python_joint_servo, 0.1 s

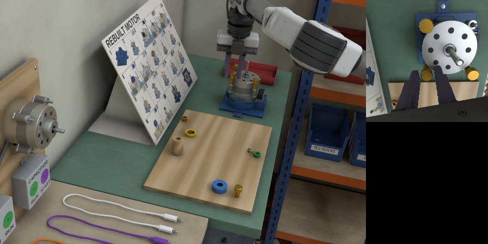R joints -44 112 87 111 69 85 -164, 677 -113 114, 0 0 -100, -99 -12 0, 24. Torso joints 588. Camera 635 1193 737, 11 -84 -53, -98 -18 8
arm.servo_j([-0.766, 1.949, 1.510, 1.937, 1.198, 1.489, -2.856])
arm.gripper.move(0.024)
torso.move(0.588)

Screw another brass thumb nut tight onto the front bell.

arm.servo_j([-0.765, 1.948, 1.510, 1.937, 1.199, 1.490, -2.861])
arm.gripper.move(0.013)
